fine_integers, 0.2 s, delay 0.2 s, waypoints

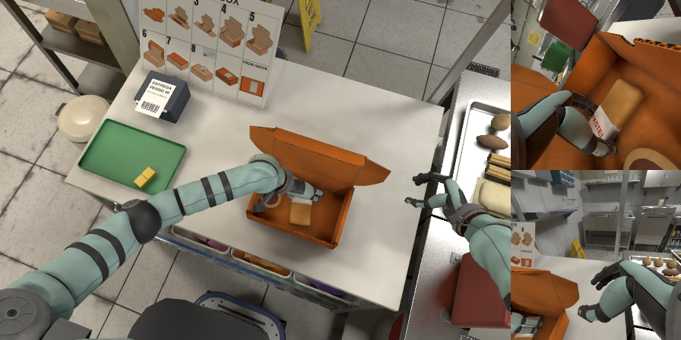R 536 -299 231, 5 70 -72, 98 -16 -9, 40, tips 13 13 104, 18 65 106, 3 65 106. L 514 -78 19, 20 -2 -98, -18 98 -5, 59, tips 13 -4 105, 18 -76 106, 4 -76 106. Base. Camera 182 -89 978, 35 15 -93, 36 -93 -2
53599,-29909,23114,-19289,-15782,-7006,3962,1287,1315,10432,1795,6525,10556,335,6549,10559,51446,-7840,1855,-2700,29328,-552,5934,1300,-424,10453,1789,-7645,10559,375,-7592,10554,0,0,0

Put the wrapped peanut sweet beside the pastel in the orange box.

53631,-29938,23097,-19318,-15849,-7052,3937,1299,1411,10428,1791,6392,10549,336,6500,10556,51446,-7840,2255,-2769,29344,-472,6351,1300,-124,10453,1788,-7694,10562,376,-7681,10554,1,1,2
